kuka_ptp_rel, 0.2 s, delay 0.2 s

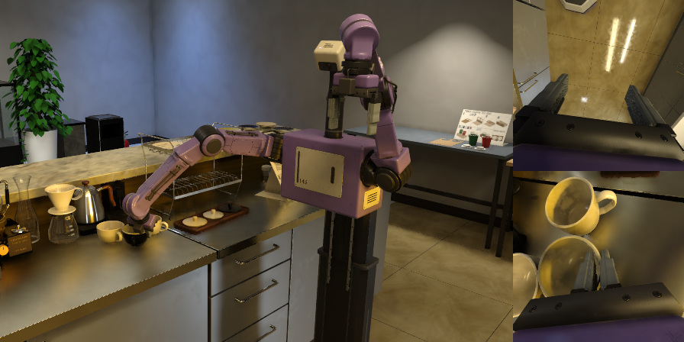R joints 107 12 -20 65 0 -77 -13, 462 -540 50, -49 -42 -76, -50 85 -16, 12. L joints 158 -5 -30 50 76 -148 40, 483 329 581, 0 0 -100, 0 100 0, 94. Torso joints 839. Base. Camera 1493 930 773, -72 -64 -26, -67 74 3

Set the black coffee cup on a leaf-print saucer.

R: PTP_REL {A1 4.91, A2 -0.76, A3 -1.01, A4 3.34, A5 -0.03, A6 -1.44, A7 -0.44}
R: GRIP(0.1)
L: PTP_REL {A1 0.12, A2 -0.04, A3 -0.11, A4 0.20, A5 -0.10, A6 0.16, A7 -0.26}
